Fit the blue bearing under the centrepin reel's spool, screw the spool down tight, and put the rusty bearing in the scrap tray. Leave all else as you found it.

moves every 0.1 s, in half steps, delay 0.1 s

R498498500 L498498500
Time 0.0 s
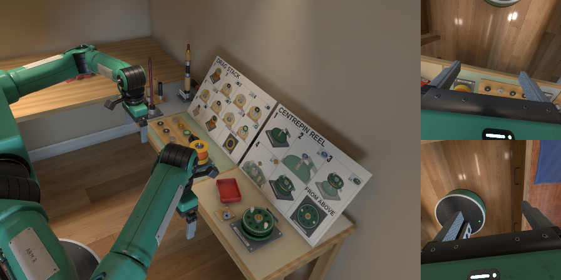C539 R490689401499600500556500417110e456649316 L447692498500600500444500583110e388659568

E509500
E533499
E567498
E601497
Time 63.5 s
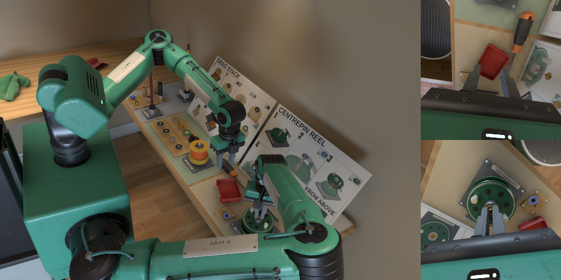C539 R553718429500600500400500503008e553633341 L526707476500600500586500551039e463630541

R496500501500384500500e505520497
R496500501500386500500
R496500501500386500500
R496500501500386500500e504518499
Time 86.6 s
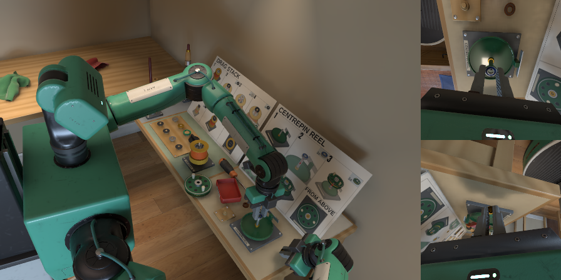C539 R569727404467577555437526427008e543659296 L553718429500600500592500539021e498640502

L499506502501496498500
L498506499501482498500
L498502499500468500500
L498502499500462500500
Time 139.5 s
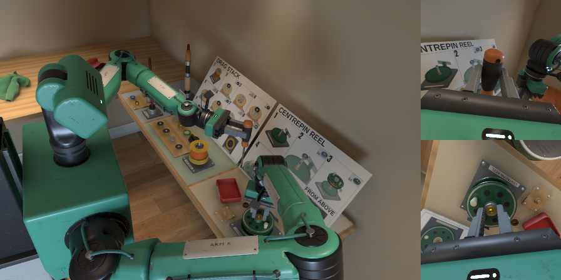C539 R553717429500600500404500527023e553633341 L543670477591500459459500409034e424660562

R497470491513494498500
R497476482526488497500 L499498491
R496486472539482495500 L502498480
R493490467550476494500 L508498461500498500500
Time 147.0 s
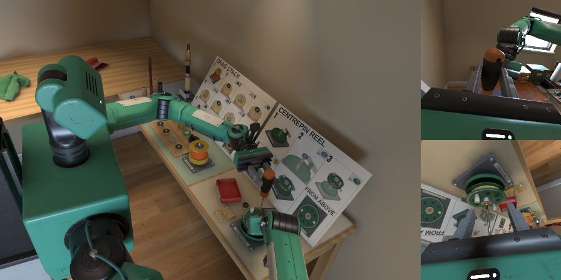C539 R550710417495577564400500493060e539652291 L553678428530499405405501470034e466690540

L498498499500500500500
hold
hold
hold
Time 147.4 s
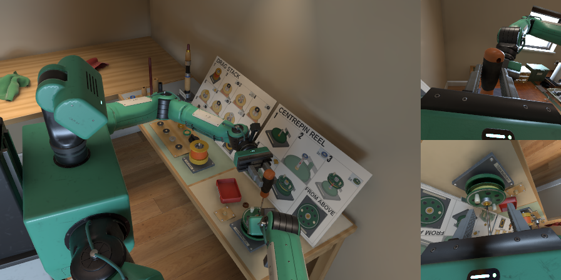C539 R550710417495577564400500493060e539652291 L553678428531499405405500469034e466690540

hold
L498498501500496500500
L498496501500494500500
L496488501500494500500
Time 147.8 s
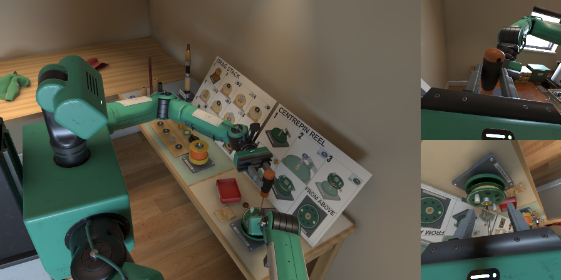C539 R550709417495577564400500493060e539652291 L553678428533499406406500467034e465689541

L495476503
L493462510500498500500
L485454521500496500500
L469460547500492500500
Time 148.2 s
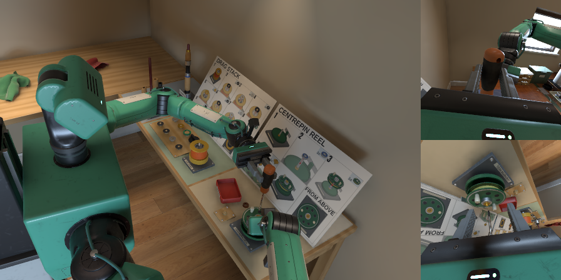C539 R550710417495576564400500493060e539652291 L553673429535499406406500465034e465686542

L452472573500488500500
L441480597501484502500
L432484605504484507500
L427490609508484515500e371438559
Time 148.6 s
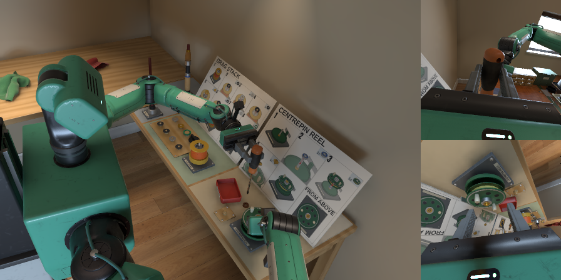C539 R550710417495576564400500493060e539652291 L543667445544501410410499456034e451680552

R498498501500500500473 L425498609511484524500
R498496514 L422506610516484536500
R499494531 L418512609519484546500
R498494560496498499500 L414518610522484553500
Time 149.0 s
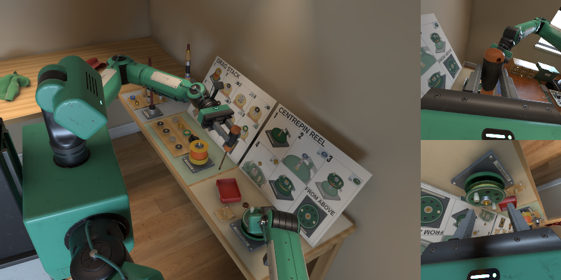C539 R550709420495577564400500493060e541652294 L525668470552523418419483444034e416661563

R497494585490494497500 L412522609520482556500
R492500594476484490500e557458635 L412526609518478558500
R489508591460474486500e553448663 L410526608513470559500
R485514581449466482500e540446677 L407526605508458557500
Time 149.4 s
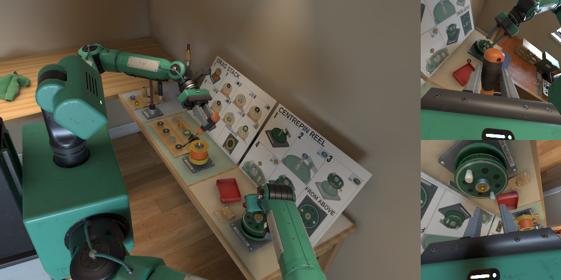C539 R549710438493586550402503481033e551644319 L507673493549552431441462429034e392656562

R484518573445464483500e523452683 L401530604502446555500
R486524565445464481500e507464680 L401534599496430553500
R489534557449466482500e494478670 L400534595492418552500
R493558542462474486500e491504633 L405536584488408546500
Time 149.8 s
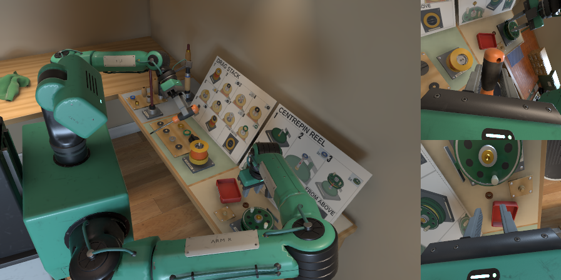C539 R546714451496599516409503458033e554637347 L489679512553569450488448415034e374660557

R496574526475484492500 L411536573486404540500
R499566510489492496500 L415536566485400535500
R499544502 L413536565486398533500e424524447
R501518498 L409534564486400533500e439516454
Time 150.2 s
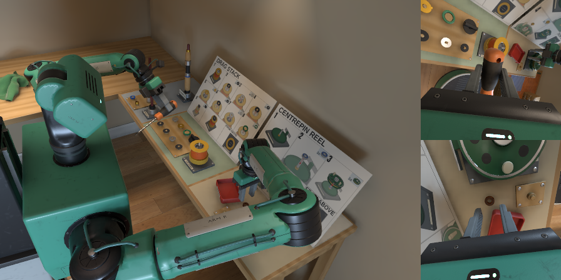C539 R546727456500600500414500448033e553641369 L471687527557580481556446438034e352668546

R499506498 L407534566486398533500e453502461
L407536566486398533500e464494468
L408536562486400531500e474488475
L415532553487410529500e481490486
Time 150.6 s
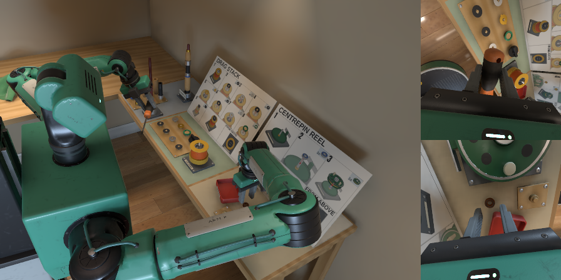C539 R546729456500600500414500448033e553642369 L449695543537592511592462508034e339669534

L424526544490424526500
L446516532492446519500
L467508519495466511500
L483504507498482506500
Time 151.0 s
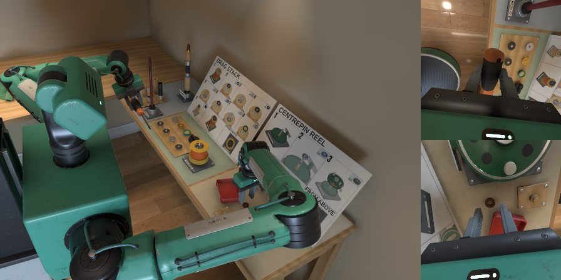C539 R546729456500600500414500448033e553642369 L438700550519597517585476547034e337667533

hold
L499496498499500502500
hold
hold
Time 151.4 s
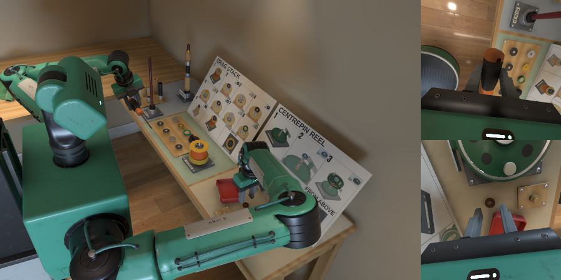C539 R546729456500600500414500448033e553642369 L437700550517597517584477550034e337667533

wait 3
R499498496 L500498494
hold
R501498496
hold
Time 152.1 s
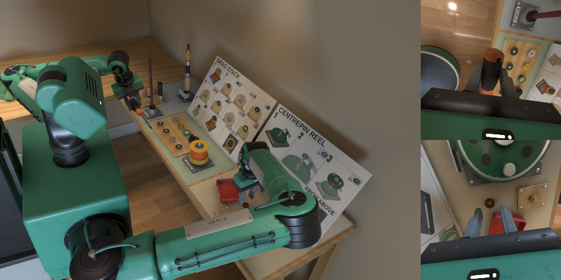C539 R546729456500600500414500448033e553642369 L437700550517597517584477550034e337667533

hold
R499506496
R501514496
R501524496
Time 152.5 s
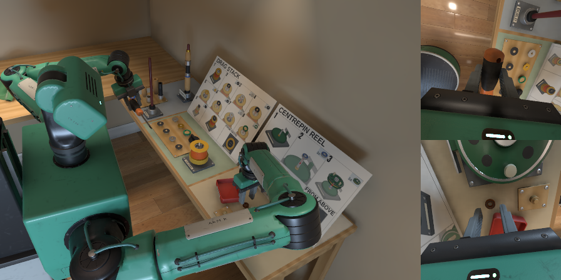C539 R546731456500600500414500448033e553643369 L437700550517597517584477550034e337667533

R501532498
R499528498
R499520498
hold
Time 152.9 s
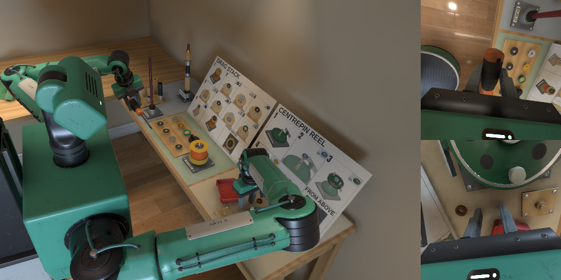C539 R547736456500600500414500448033e553647370 L437700550517597517584477550034e337667533

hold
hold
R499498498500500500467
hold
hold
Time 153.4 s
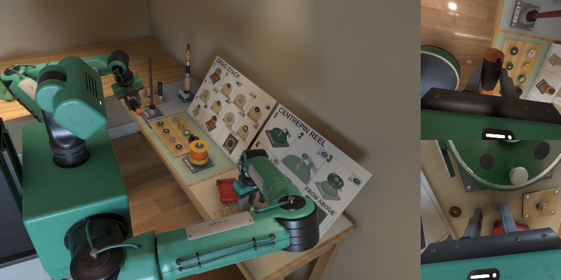C539 R547737455500600500414500448015e553647370 L437700550517597517584477550034e337667533

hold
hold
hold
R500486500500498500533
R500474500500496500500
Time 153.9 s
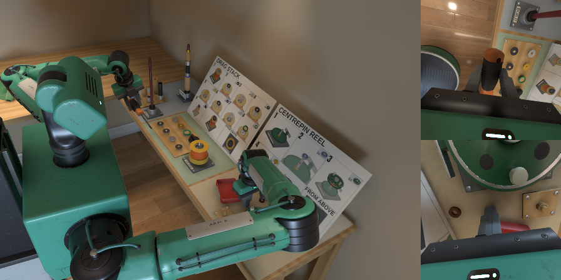C539 R546737455500600500414500448000e553647370 L437700550517597517584477550034e337667533

R504470499501484498500e498482499
R509474499501466498500e499486498 Le504504501
R514480502500444500500
R520488504498426499500
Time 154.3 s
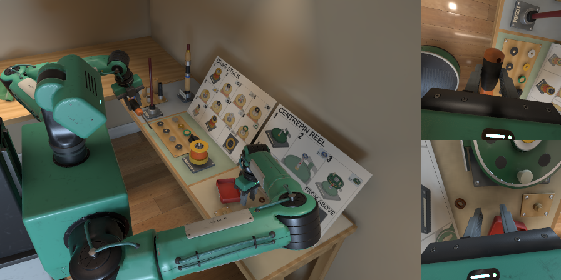C539 R548731456500600500429500430033e553644369 L437700550517597517584477550034e337667533

R524492505500416500500
R524494505500410500500
R525492506500410500500
R525494508499410498500e499510510
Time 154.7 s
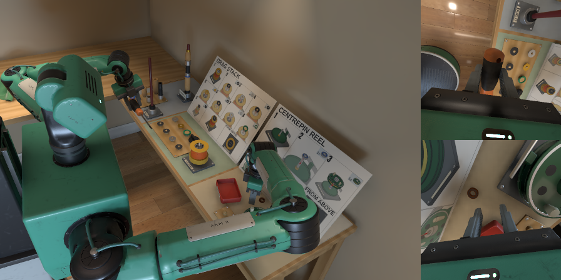C539 R554729458500600500484500401033e554648369 L437700550517597517584477550034e337667533

R530498511501416498500e498510512
R535502517501426498500
R531506516500444500500
R524506511500464500500
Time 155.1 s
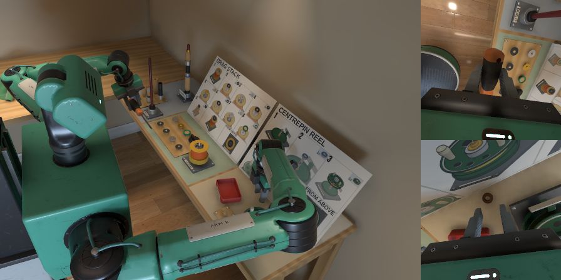C539 R560730461500600500535500407033e553650372 L437700550517597517584477550034e337667533

R513504504
R504500501501496498500
hold
hold
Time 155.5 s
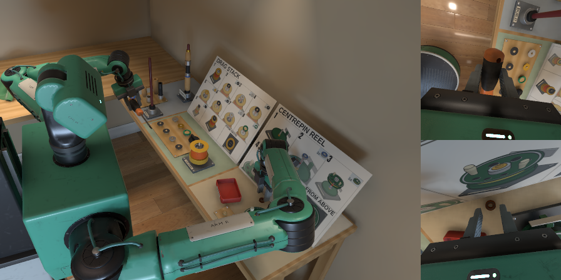C539 R562731462500600500542500409033e553651373 L437700550517597517584477550034e337667533

R499498498500500500500
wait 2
R499510498
R501522498
R501528498
R499524498
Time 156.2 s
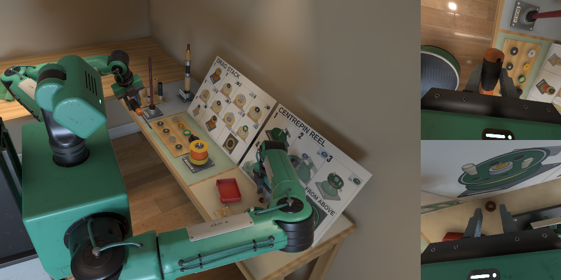C539 R562734462500600500542500409033e553654374 L437700550517597517584477550034e337667533

R497514497
R499504498
hold
R499498498500500500467
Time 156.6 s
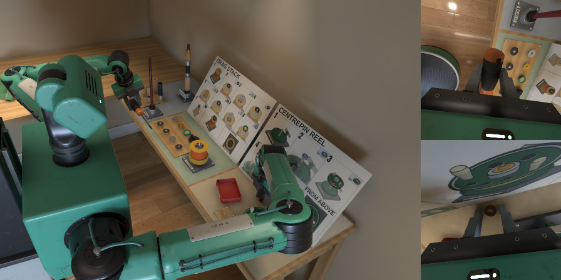C539 R562737462500600500542500409033e553655374 L437700550517597517584477550034e337667533

hold
hold
hold
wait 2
R501490498
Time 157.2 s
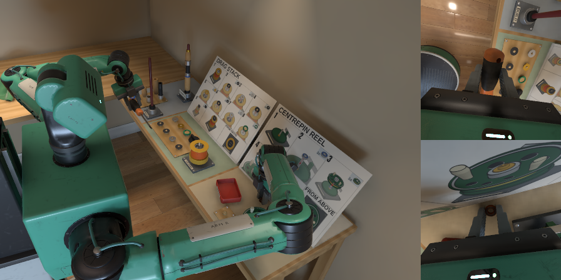C539 R562737462500600500542500409021e553655374 L437700550517597517584477550034e337667533

R501482498
R499466498
R497456497
R487458500
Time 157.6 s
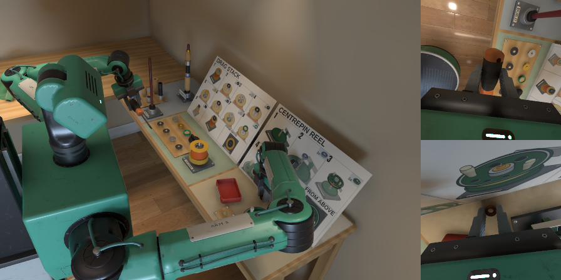C539 R562731462500600500542500409021e553652373 L437700550517597517584477550034e337667533

R474468504
R447480509
R425492513
R409498516e491490529
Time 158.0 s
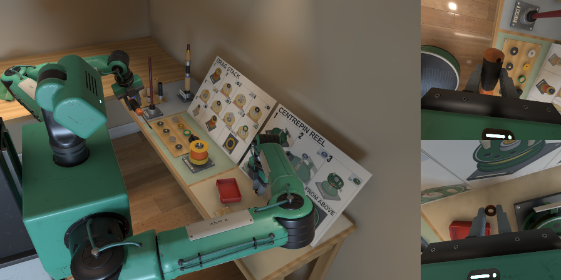C539 R552727464500600500542500409021e553649374 L437700550517597517584477550034e337667533

R405498517e489484528
R413498517
R427500513
R451504508
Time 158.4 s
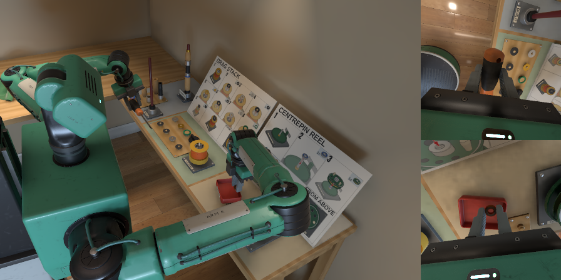C539 R535727468501600500542499409021e550646380 L437700550517597517584477550034e337667533

R472506502 L501496496
R490504499
hold
hold
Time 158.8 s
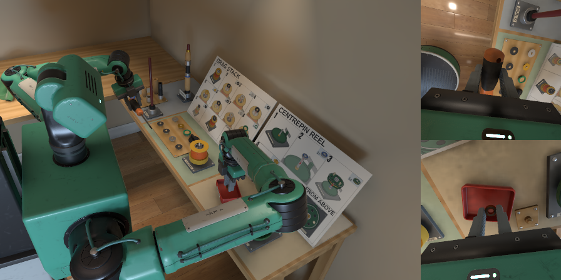C539 R531728468500600500542500409021e550646382 L437700550517597517584477550034e337667533

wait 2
R499506498
R499514498
R499526498
R501534498502500501500
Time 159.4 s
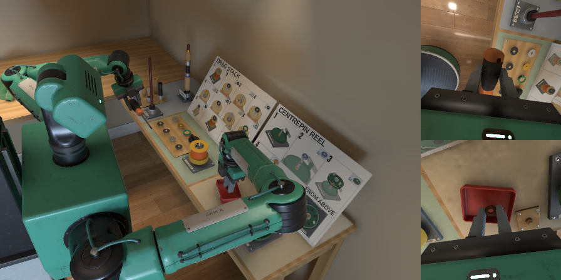C539 R531730468500600500542500409021e550647382 L437700550517597517584477550034e337667533

R501530498
R499520498
hold
R498500499500500500511
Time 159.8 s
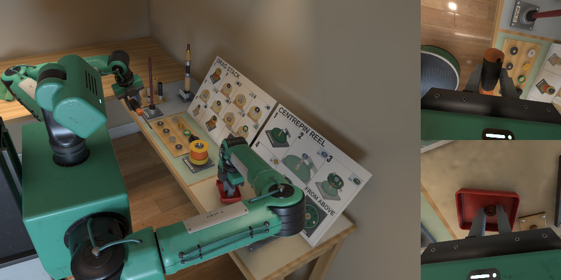C539 R531736468500600500542500409021e550651382 L437700550517597517584477550034e337667533

hold
hold
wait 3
R499492498
R499482498
